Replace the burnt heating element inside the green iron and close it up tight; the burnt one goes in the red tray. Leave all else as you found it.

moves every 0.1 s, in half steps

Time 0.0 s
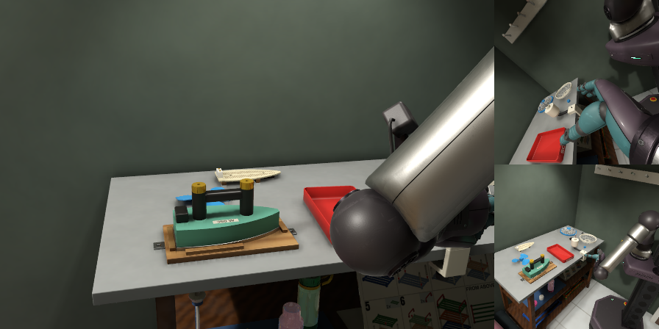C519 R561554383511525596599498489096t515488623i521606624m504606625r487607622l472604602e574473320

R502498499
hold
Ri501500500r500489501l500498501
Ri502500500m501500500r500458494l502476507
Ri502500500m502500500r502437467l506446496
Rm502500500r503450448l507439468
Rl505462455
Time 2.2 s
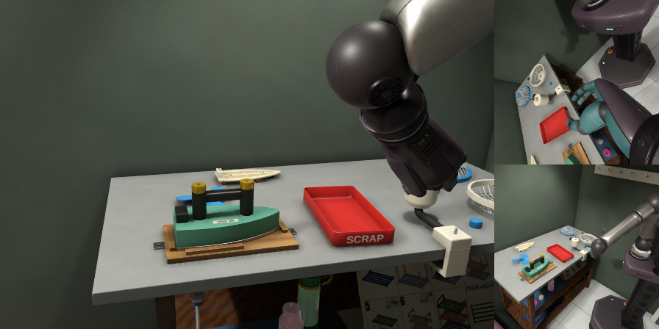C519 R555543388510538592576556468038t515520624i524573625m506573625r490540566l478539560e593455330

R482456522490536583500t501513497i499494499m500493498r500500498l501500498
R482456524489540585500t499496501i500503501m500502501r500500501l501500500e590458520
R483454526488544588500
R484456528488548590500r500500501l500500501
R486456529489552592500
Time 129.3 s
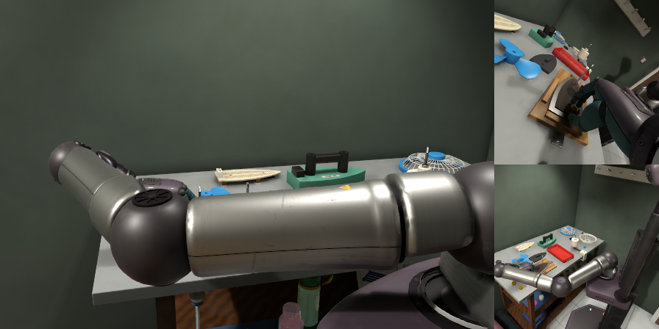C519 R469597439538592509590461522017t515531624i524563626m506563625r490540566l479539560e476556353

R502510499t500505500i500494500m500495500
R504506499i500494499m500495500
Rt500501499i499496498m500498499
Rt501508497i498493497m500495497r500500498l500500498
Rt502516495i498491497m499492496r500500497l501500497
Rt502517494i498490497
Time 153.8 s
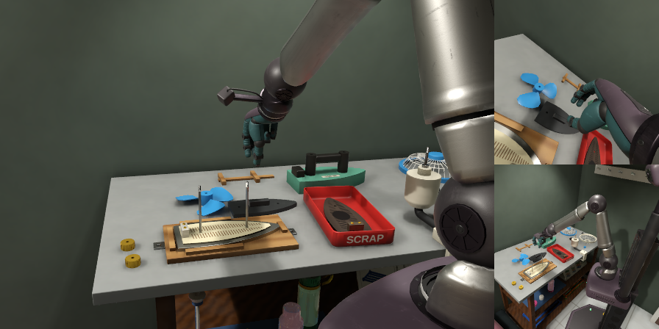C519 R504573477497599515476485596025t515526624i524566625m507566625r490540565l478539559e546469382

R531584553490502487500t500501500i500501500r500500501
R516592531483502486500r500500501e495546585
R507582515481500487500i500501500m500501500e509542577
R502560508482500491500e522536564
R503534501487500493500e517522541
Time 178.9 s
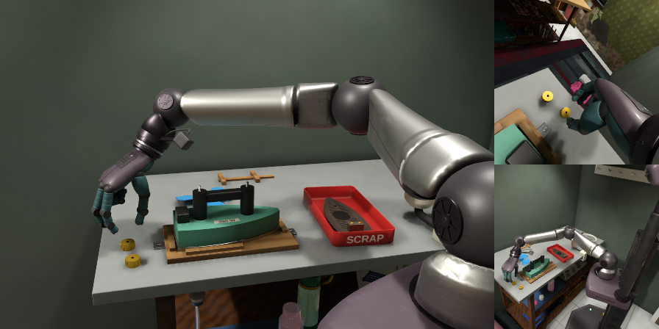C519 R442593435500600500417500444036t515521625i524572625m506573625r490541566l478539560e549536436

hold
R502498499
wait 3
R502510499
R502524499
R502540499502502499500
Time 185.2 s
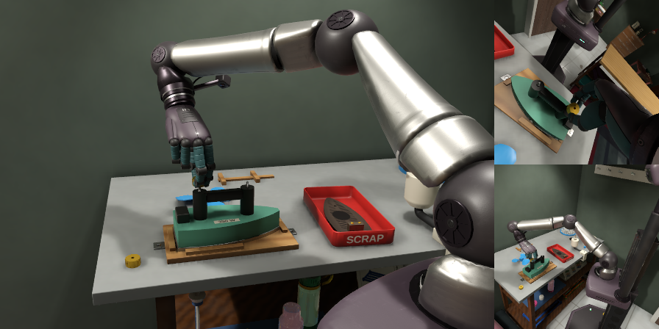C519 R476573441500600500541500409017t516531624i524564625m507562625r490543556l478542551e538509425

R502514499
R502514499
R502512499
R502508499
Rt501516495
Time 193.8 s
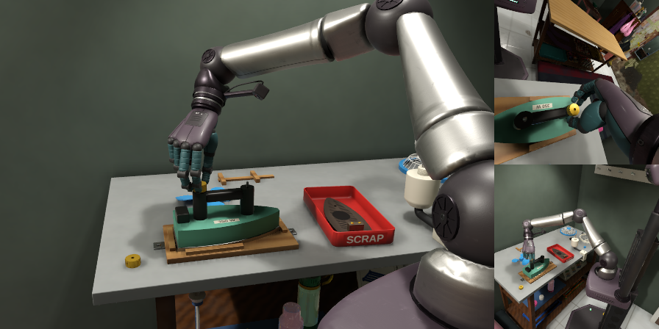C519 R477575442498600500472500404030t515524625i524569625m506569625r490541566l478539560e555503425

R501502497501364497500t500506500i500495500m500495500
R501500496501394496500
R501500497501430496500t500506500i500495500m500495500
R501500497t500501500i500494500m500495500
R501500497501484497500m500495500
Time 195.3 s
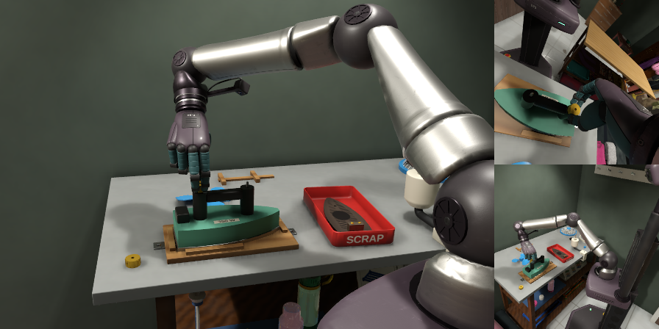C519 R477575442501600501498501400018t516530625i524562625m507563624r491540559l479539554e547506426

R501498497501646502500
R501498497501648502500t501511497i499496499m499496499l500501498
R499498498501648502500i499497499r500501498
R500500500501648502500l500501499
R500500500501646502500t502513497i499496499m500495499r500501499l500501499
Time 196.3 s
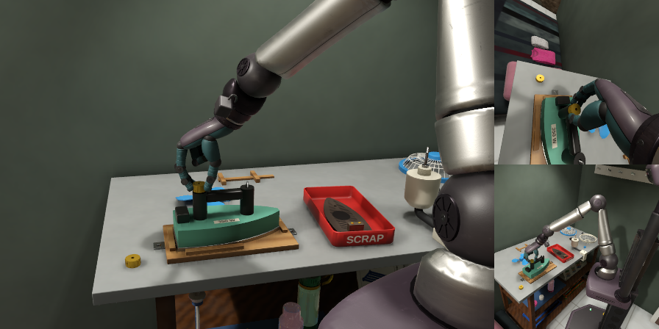C519 R477576441502600499408502538017t515531624i523562625m506564625r490543556l478542551e558471390

R503500501503578501500
R503500501503568501500e422482418
R503500501502562499500
R502500499502560499500e424496423
R502500499501566497500e420504426
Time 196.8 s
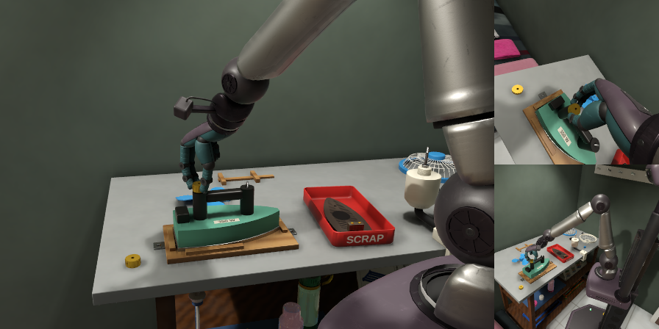C519 R476576441500600499438500578017t516531624i523562625m506564625r490543556l478542551e542466373

R504500499501572497500
R504500501503580497500
R504500501503588497500e412526433
R504500501503608497500
R504500501503626495500t500512497i499493498
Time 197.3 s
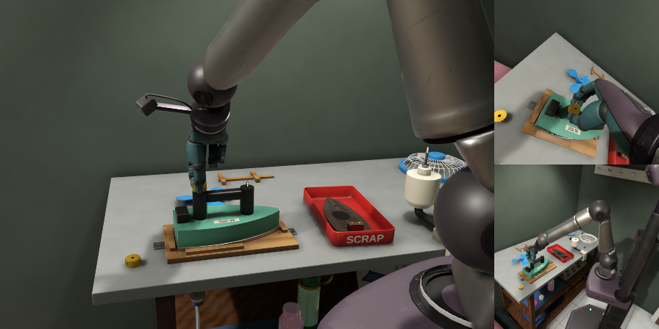C519 R476576441499600499491501600017t517531624i524563625m506564625r490543556l478542551e526470359

R504500501503640495500
R504500499503644495500
R504500499501646496500
R503500497501646496500
R503500497499648496500
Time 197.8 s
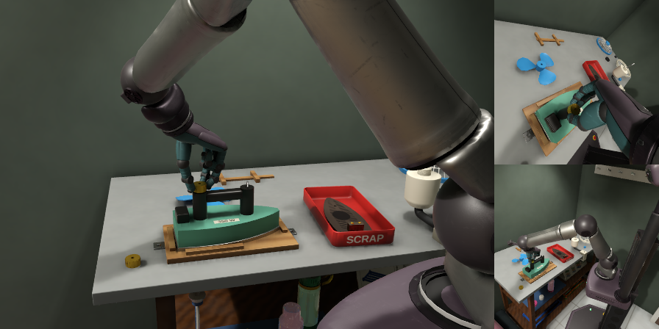C519 R476576442499600501579501562018t516530625i524561625m506563625r490543556l478542551e504484358

R503500495499648496500
R503500495497646499500
R503500495497636499500t501509498i499497499m500496499
R503500495497604499500t500502500i500499500m500499500
R501500496497568497500t500498500i500502500m500501500
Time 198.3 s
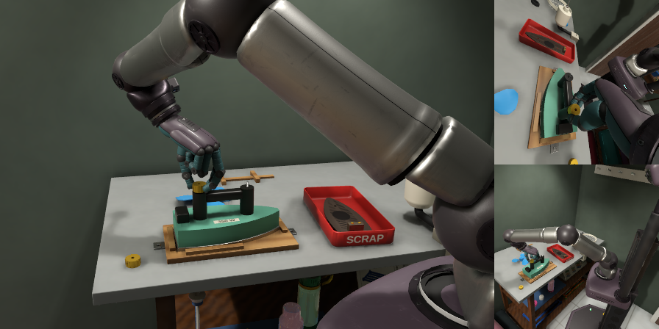C519 R477576442499600501595501469018t516529625i524561625m506563625r490543555l478542551e494500375

R501500496497534497500t500497500i500504500m500504500
R501500496497514499500t500495500i500507500m500506500r500499501l500500501
Rt500495499i500506500r500498504l501498504
Rt500498499l500499503
R502498499r500498506l501498505
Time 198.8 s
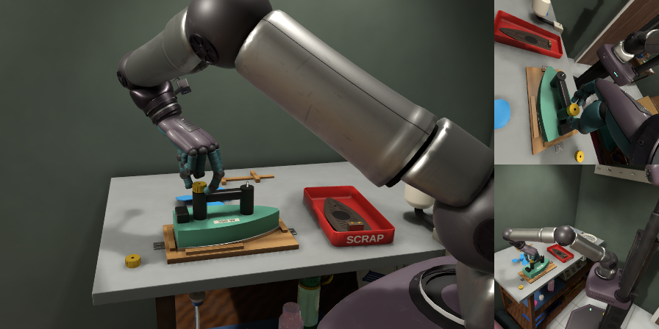C519 R477576441501600500589500455031t515523624i524569625m507569625r490542559l478540554e494502378

Rr500499504l500500503
R503498501500490500500r500500504l500500503
R503496501500474500500r500500502l500500502
R503496501501440502500r500500502
R502496499501404502500r500500502
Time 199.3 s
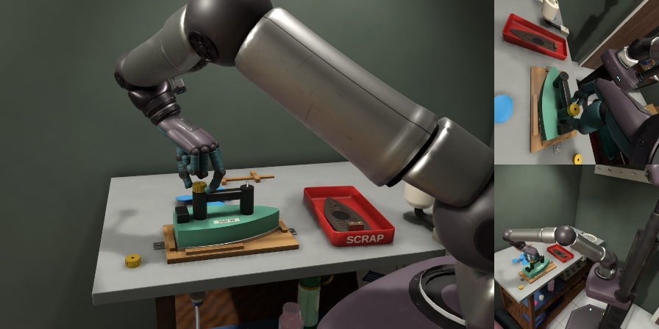C519 R477576442500600500594500467031t515524624i524569625m507569625r490541564l478540558e494501376

R504496499500376500500r500500502l501500501
R503496497500360500500
R502498499499354498500
R502498499502352499500l500499501e580410435
R502498499502352499500
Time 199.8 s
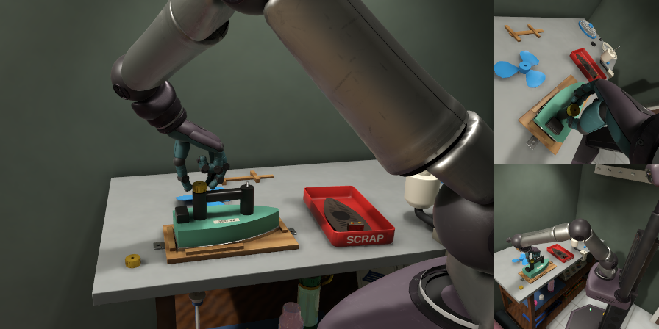C519 R477575442500600500583501556031t515524624i524569625m507569625r490541566l479539559e503486359

R501498497502350499500
R501498496502350499500
R501500496500352500500
R503500495501368502500
R503498497501390502500
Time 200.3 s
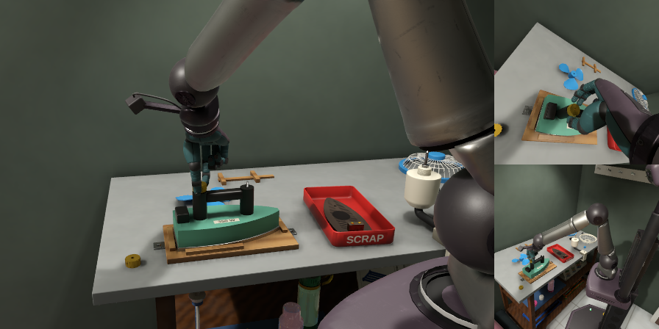C519 R477576442501600499495501600031t515524624i524569625m507570625r490541566l479539560e524471359

R503496497503410501500
R502496499503420501500e577480560
R502496499501426502500
R504496501501432502500e577494572
R505494503501436502500
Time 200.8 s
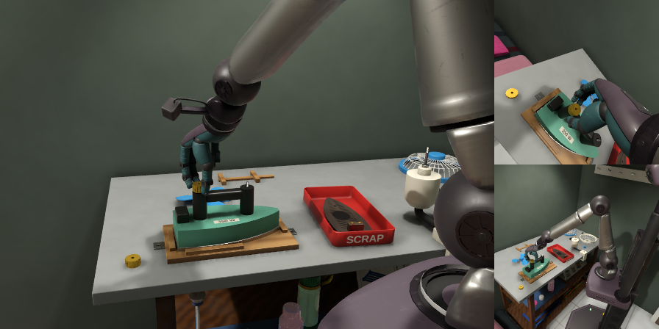C519 R476576441501600499441501581031t515524624i524569625m507570625r490541566l479539560e541467372

R504496501501438502500e578506574
R503496501501434502500e577514579
R502498499501424502500e580524588
R500496500501414502500
R501494502499402504500
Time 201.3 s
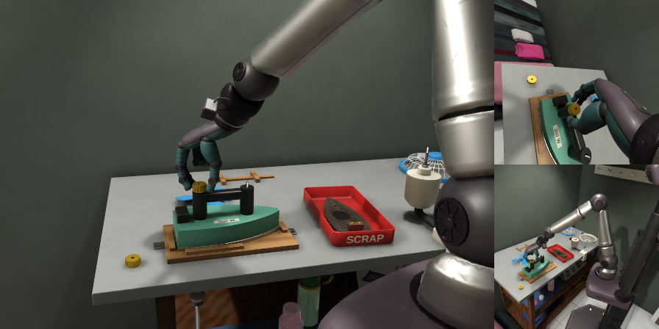C519 R477576441502600500410502543031t515524624i524569625m507569625r490541566l479539560e556470388

R501494502499386504500e572566616
R503494501499370504500
R502496499499358503500
R504498501499354503500
R504500501500352500500
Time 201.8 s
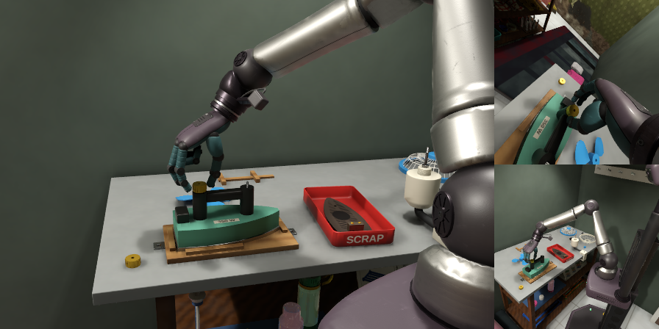C519 R476575441500600500410500457031t515524624i524569625m507570625r490541566l479539560e565485411

R504502501500352500500
R504504499499352498500
R504504499499352498500
R504504499501352497500
R503502497501360497500t500504500i500496500m500495500
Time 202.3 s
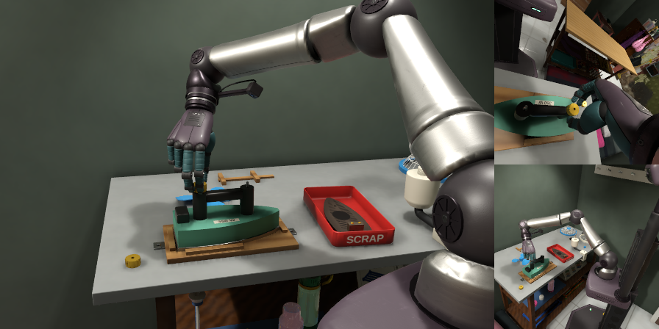C519 R477575442498600500491500400031t515524624i524569625m507570625r490541566l479539560e549504425

R501502497501390496500
R501500497501426496500t499504500i500496500m500495500
Rt499503500i500496500m500495500
R502500499501482497500t500503500i500496500m500495500
R502500499501494497500t500499500i500495500m500500499
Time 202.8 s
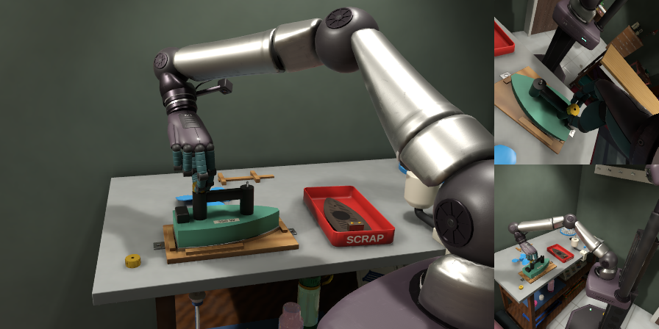C519 R477575442499600499541500409020t515528624i524563625m507563626r490541566l479539560e538508424

R502500499t500501500i500499500m500498499
Rt500506498i499498499m500496498r500500499l500501499
Rt500510498i499497499m500494499r500500497l501500497
R502498499502510499500l501500497
R504498499502524499500r500500497l501501497
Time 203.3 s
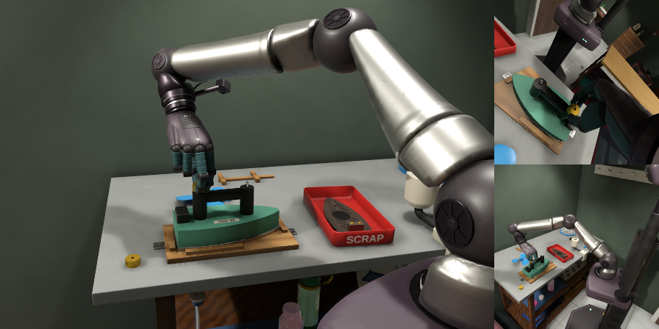C519 R477575442500600500541500409019t516529624i524563625m507563626r490540564l479539557e537508424

R504500499502556499500m499495498r500500497l501500497
R504500499501592502500l500500498
R504500499501622502500t501508498m499494498r500500497l500500498
R502498499501640502500t501509498i499496499m500494498l500500498
R502498499499646503500t502511497r500500497l500501498
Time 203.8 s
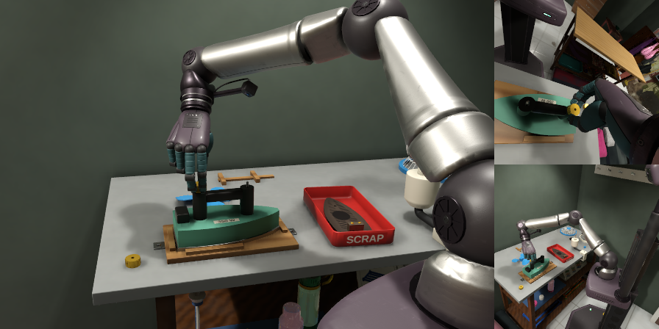C519 R477575441500600501491501400019t515529624i523562625m506563626r491540560l479539554e550502424

R502498499499648503500t502512497i499495498m500493497l500501498
R502498499499648503500r499501498
R502500499499648503500l500501499
R502500499501648502500l500501499
R504500499501648502500r500501499
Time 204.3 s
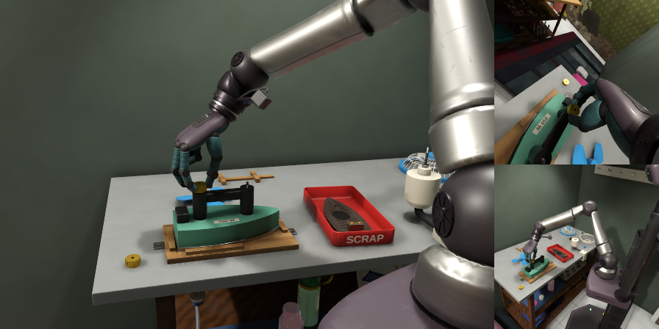C519 R476576441501600500406501466018t515529624i523562625m506562625r490541557l478541552e565483409

R504500499503638501500t501510497i500497499m500494498l500501499
R504500499503620501500t501511497i500496499r500501499
R504500499503606501500t501512497r500502499
R504500499501592502500i499495499m499493498e419460395
R504500499501578502500
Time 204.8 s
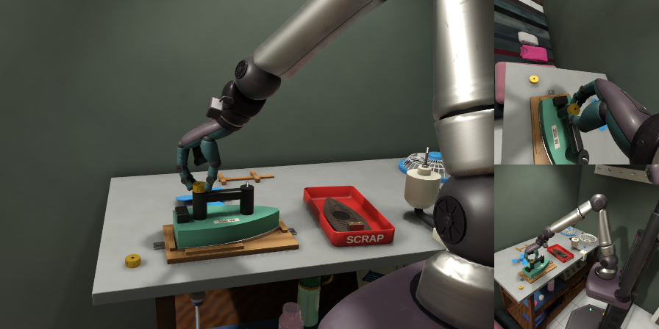C519 R477576441501600500413501549018t515530624i524562625m507563625r490543556l478542551e554469386

R504500499501568502500e424484417
R504500499502562499500
R504500499502560499500e421496422
R504500499501562497500e420504424
R504500499499568498500e421510428
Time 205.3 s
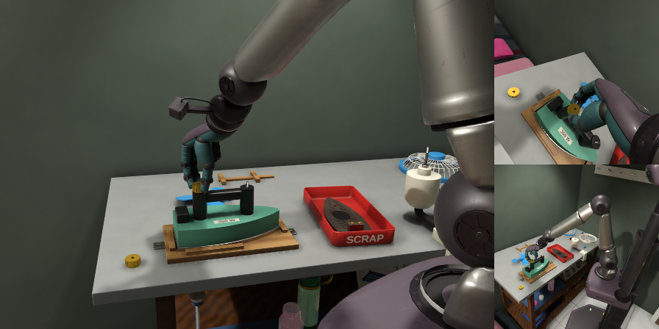C519 R477576441499600500444500583018t515530624i524562625m506563626r490543556l478542551e539466370

R504500499501574497500e417516429
R504500499501580497500
R504500499501596497500
R504500499501618497500e397550446
R504500499501636497500
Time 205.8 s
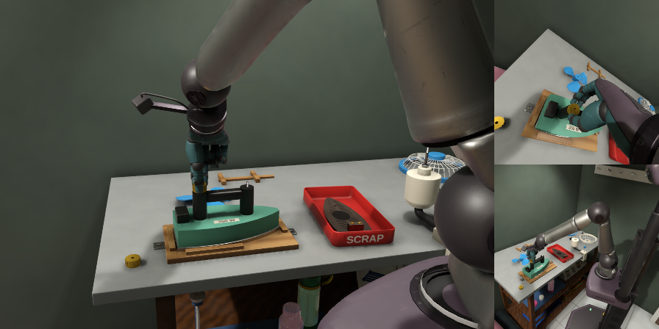C519 R477576441499600499501501600018t515530624i524562625m506563626r490543556l478542551e522471357

R504500499503644497500
R504500499501646496500
R503500497501648496500
R503500497499648496500
R503500497497648499500
